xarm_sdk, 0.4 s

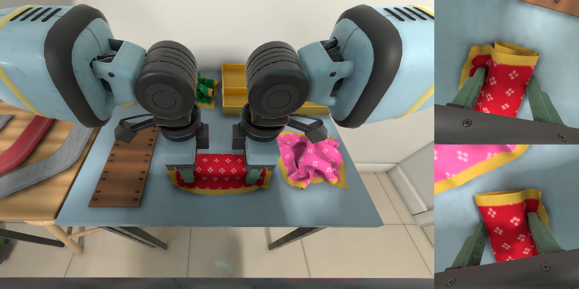R 439 -70 16, -1 0 -100, -100 0 1, 57. L 441 59 17, 0 -1 -100, 100 0 0, 58. Base. Head 0 54. Camera 245 0 363, 58 0 -81, 0 -100 0
right.set_servo_cartesian([439.5, -70.3, 16.1, 179.2, 0.2, -90.1])
right.set_gripper_position(444)
left.set_servo_cartesian([441.2, 59.1, 17.1, 179.9, 0.3, 90.2])
left.set_gripper_position(451)
base.move(0.0, 0.0, 0.0)
head.move(0.1, 54.4)

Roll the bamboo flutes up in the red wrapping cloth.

right.set_gripper_position(430)
left.set_gripper_position(432)
